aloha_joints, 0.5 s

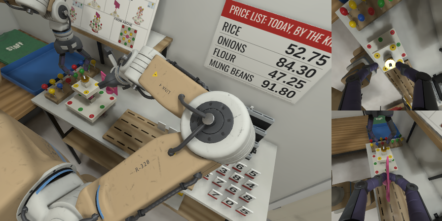R joints 140 34 -117 120 -25 19 -149, 371 -40 1160, 20 67 -72, 96 -28 0, 0, tips 0 -5 144, 0 8 145. L joints 136 15 -118 96 -67 40 -38, 401 153 1096, 4 -5 -100, 88 -47 6, 40, tips 0 29 146, 0 -28 146. Torso joints 506. Base. Camera 31 -407 1617, 59 23 -77, 50 -86 12
[2.375, 0.260, -2.058, 1.672, -1.166, 0.695, -0.665, 0.32, 0.000, 0.029, 0.146, 0.000, -0.028, 0.146, 2.439, 0.588, -2.045, 2.094, -0.440, 0.331, -2.598, 0.00, 0.000, -0.005, 0.144, 0.000, 0.008, 0.145, 0.506, 0.000, 0.000, 0.000]

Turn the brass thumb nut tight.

[2.442, 0.728, -1.998, 2.056, -1.164, 0.517, -0.389, 0.31, 0.000, 0.028, 0.146, 0.000, -0.028, 0.147, 2.260, 0.224, -1.973, 1.727, -0.367, 0.411, -2.683, 0.00, 0.000, 0.031, 0.115, 0.000, -0.042, 0.094, 0.506, 0.000, 0.000, 0.000]
